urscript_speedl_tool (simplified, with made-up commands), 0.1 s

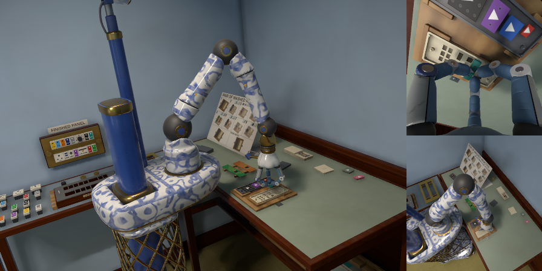R 182 709 1275, -2 100 -1, 90 3 44, 13, tips 0 -16 133, 11 8 131, -11 8 132. Base. Camera 760, -4 34 94, 99 13 0

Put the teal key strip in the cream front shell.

speedl(in_tool([-0.032, -0.056, 0.050, 0.04, 0.03, -0.02]), a=5)
rq_move(255)
set_thumb([0.000, 0.000, 0.000])
set_index([0.000, 0.000, 0.000])
set_middle([0.000, 0.000, 0.000])
set_base([0.000, 0.000, 0.00])
